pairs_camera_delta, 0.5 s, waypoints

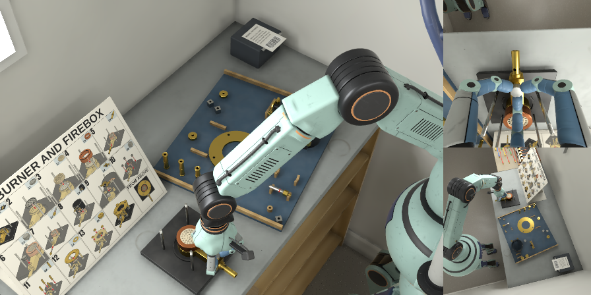R -14 252 1307, 0 63 78, -94 27 -22, 15, tips 0 -16 132, 13 7 131, -13 8 131. Base. Camera 1229, 0 -62 -78

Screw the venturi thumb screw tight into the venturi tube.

position x=+0 y=+1 z=+0 rotation rx=+0.1 ry=+16.0 rz=+20.0 grip=+1 thumb thumb_x=+0 thumb_y=-1 thumb_z=+0 index index_x=+1 index_y=+0 index_z=+0 middle middle_x=-1 middle_y=+1 middle_z=+0 | base forward=+0 left=+0 turn_left=+0.0
